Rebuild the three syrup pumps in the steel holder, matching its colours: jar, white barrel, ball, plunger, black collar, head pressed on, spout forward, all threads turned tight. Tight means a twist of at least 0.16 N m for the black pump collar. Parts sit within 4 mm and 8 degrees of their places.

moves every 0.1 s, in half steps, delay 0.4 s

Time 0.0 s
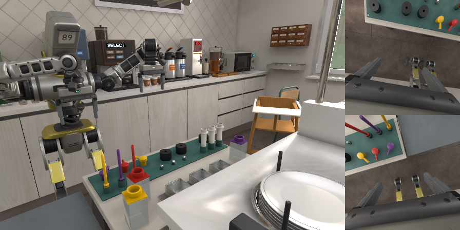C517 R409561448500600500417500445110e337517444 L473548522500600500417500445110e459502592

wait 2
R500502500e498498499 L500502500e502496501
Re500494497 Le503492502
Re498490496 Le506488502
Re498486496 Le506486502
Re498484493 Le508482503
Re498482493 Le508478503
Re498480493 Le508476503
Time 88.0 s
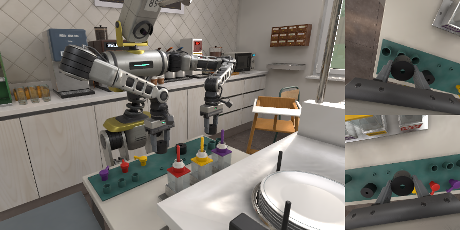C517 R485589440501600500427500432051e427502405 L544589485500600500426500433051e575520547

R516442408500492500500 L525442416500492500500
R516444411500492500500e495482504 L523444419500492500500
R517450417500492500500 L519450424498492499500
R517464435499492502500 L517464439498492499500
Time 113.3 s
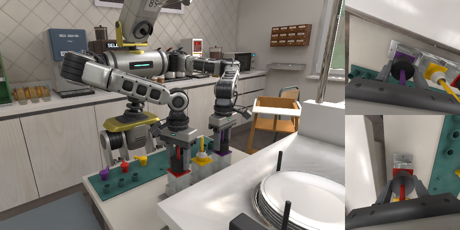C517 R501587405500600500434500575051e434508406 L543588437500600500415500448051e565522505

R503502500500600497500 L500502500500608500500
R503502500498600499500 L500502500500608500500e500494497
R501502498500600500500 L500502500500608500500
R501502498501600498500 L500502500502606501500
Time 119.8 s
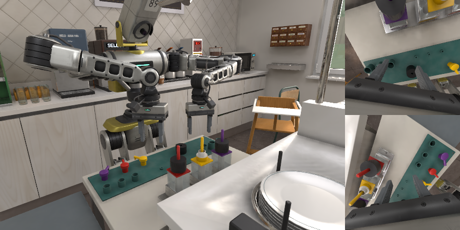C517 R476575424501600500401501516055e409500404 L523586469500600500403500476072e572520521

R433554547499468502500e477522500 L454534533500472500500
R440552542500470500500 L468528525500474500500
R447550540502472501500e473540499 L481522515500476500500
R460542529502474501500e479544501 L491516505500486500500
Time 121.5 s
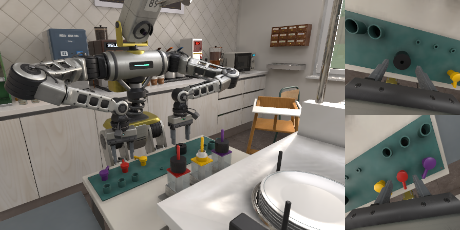C517 R448602444500600500407500463055e396517404 L506602482500600500420500440072e568534517

L500540500
L500526500
L500514500
hold
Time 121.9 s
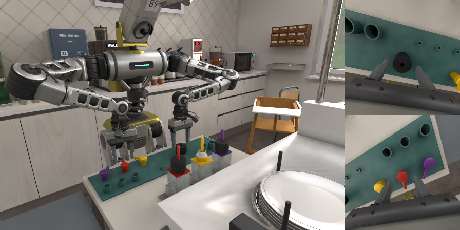C517 R448602444500600500407500463055e396517404 L507609482500600500420500440072e567538518

L500500500
L500500500500500500486
hold
hold
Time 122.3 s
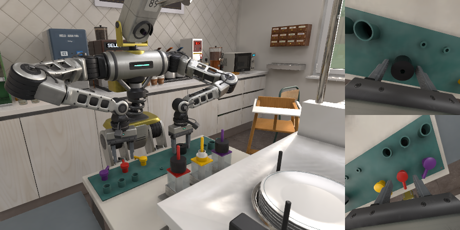C517 R448602444500600500407500463055e396517404 L507613482500600500420500440072e567540518

hold
L500500500500500500489
hold
hold
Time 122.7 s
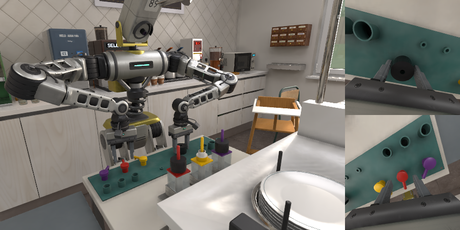C517 R448602444500600500407500463055e396517404 L507613482500600500420500440058e567540518

hold
L500496500
L500486500500498500500e504488498
L504474495e505480496
R500502500 L512460481500496500500e508474496
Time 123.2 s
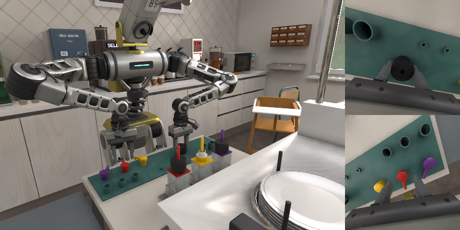C517 R448602444500600500407500463055e396517404 L507613482500600500420500440051e567540518

L520448465500494500500e509466492
L526438447500492500500
L532436436500492500500
L534436430500492500500
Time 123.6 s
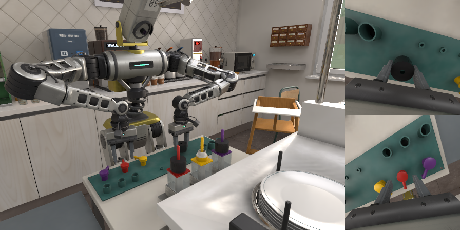C517 R448602444500600500407500463055e396517404 L508608481500600500421500439051e568536517

L535436429500492500500
L537436430500492500500
L537438430500490500500
L537438430500490500500
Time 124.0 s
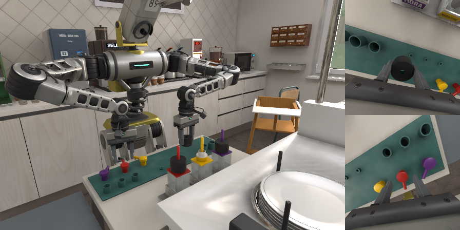C517 R448602444500600500407500463055e396517404 L514594468500600500425500434051e569528514

L537438430498488499500e489464471
L537438430498488499500e486464469
L537440430500490500500e483468467
L534444433500492500500
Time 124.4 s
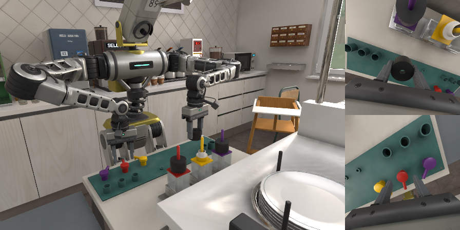C517 R448602444500600500407500463055e396517404 L522581452500600501429500429051e567521509

L531452441498494499500
L524464453498494499500
L517480465500494500500
L510496480500496500500
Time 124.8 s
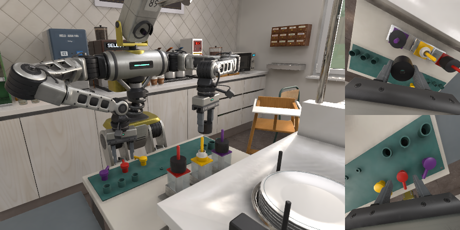C517 R448602444500600500407500463055e396517404 L531566436500600500435500424051e563514501

L503506492
L500508500
L499506502
L500504500
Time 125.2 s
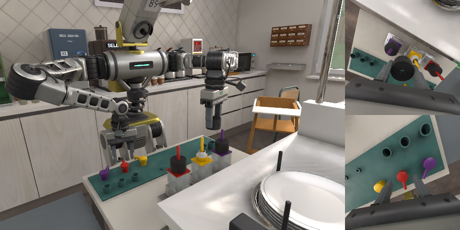C517 R448602444500600500407500463055e396517404 L534563429500600500438500421051e560512497

L500504500
hold
hold
hold
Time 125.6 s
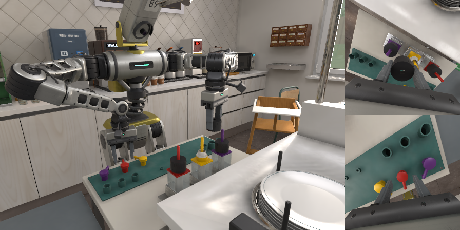C517 R448602444500600500407500463055e396517404 L534564429500600500438500421051e560513497

L491500493
L478500483
L462502471
L453504463
L458516470
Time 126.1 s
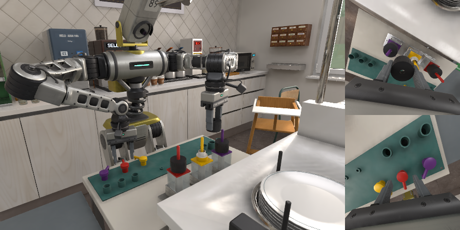C517 R448602444500600500407500463055e396517404 L534564429500600500438500421051e560513496

L470528480
L487540490e490510490
L498544496e497514498
L500536500
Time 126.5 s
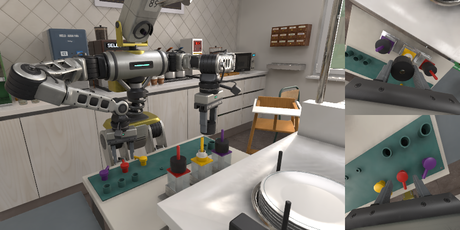C517 R448602444500600500407500463055e396517404 L524566422500600500438500422051e553514488

L500528500
L500530500
L500534500
L500538500
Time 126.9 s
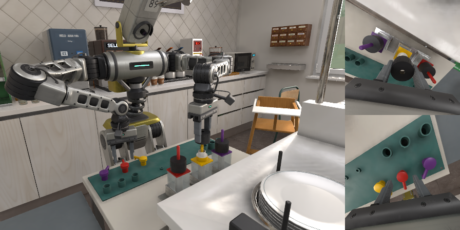C517 R448602444500600500407500463055e396517404 L523574421500600500438500421051e552517487

L500536500
L500530500
L500520500
hold
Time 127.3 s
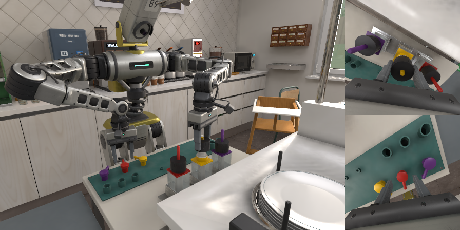C517 R448602444500600500407500463055e396517404 L523581421500600500438500421051e551521487

hold
L500502500500504500500
L500502500500526500500
L500502500500552500500
